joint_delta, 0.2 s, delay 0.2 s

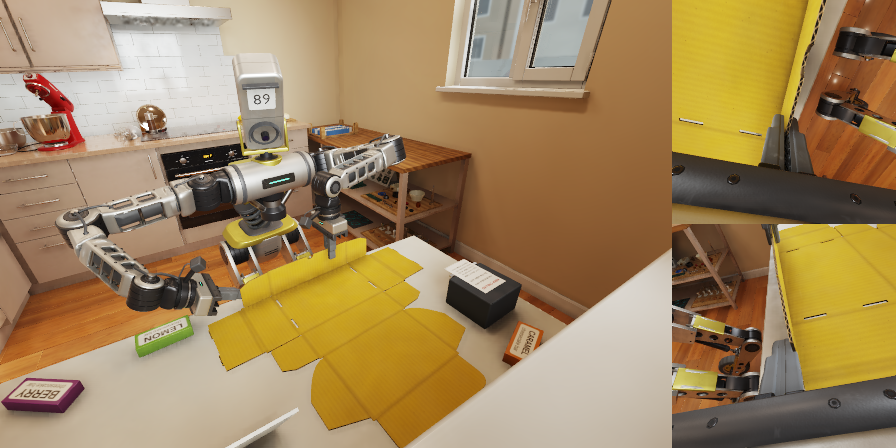R joints 72 88 -87 108 -30 63 -92, 355 -257 819, 4 88 -46, 100 -5 0, 0. L joints 107 16 -98 103 -74 83 -9, 377 3 840, 0 0 -100, -100 5 0, 3. Torso joints 239. Base. Camera 978 -420 1309, -71 53 -45, 61 79 -3

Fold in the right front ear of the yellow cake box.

R508389520416476491542500 L497501499499502500498497 B500500500
